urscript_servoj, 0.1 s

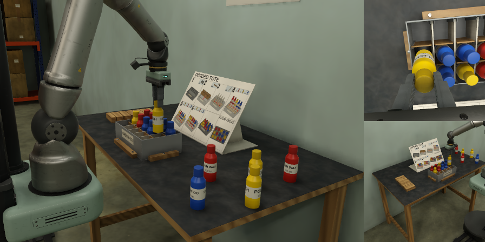R joints 8 14 38 111 -10 58 34, 435 182 205, 0 0 -100, 0 100 0, 26. Torso joints 522. Base. Camera -97 -867 482, 50 82 -28, 86 -52 1
servoj([0.1461, 0.2382, 0.6602, 1.9398, -0.1695, 1.0193, 0.5858])
rq_move(195)
set_torso([0.522])
set_base([0.000, 0.000, 0.0000])

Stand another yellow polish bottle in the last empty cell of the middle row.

servoj([0.1406, 0.2536, 0.6538, 1.9530, -0.1817, 0.9941, 0.5937])
rq_move(255)
